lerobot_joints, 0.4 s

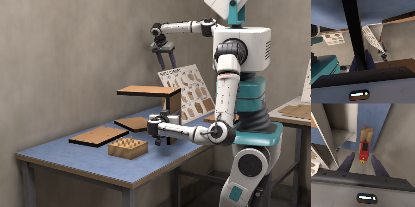R joints 108 40 -122 46 86 -94 103, 559 -559 251, -12 -47 -87, 98 -21 -2, 66. L joints -5 26 -13 101 115 -75 -90, 330 38 124, -2 -100 1, 100 -2 -1, 18. Torso joints 379. Base. Camera -289 1996 605, 34 -92 -21, -94 -34 0
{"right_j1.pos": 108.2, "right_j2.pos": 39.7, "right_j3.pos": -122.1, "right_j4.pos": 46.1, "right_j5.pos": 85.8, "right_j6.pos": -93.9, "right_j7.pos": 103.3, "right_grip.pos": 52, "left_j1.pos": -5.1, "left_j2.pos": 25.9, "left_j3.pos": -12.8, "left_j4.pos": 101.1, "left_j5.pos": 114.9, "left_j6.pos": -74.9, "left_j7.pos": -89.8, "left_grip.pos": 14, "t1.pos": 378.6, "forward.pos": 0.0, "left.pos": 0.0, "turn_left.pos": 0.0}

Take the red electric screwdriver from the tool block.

{"right_j1.pos": 107.4, "right_j2.pos": 39.5, "right_j3.pos": -121.9, "right_j4.pos": 45.0, "right_j5.pos": 85.2, "right_j6.pos": -93.0, "right_j7.pos": 104.4, "right_grip.pos": 52, "left_j1.pos": -5.1, "left_j2.pos": 26.3, "left_j3.pos": -12.8, "left_j4.pos": 101.9, "left_j5.pos": 113.9, "left_j6.pos": -74.5, "left_j7.pos": -90.0, "left_grip.pos": 0, "t1.pos": 378.5, "forward.pos": -0.1, "left.pos": 0.0, "turn_left.pos": 0.0}
